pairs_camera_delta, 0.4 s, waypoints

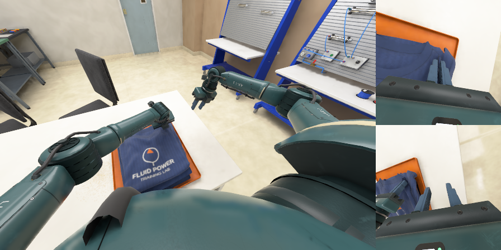R 49 -98 688, -35 57 74, 87 -10 49, 38. L -137 1 705, -13 27 95, 89 -39 23, 6. Base. Camera 581, 0 -69 -72

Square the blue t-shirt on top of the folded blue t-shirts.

L: position x=-3 y=+1 z=-1 rotation rx=+0.0 ry=-0.1 rz=+0.0 grip=+2
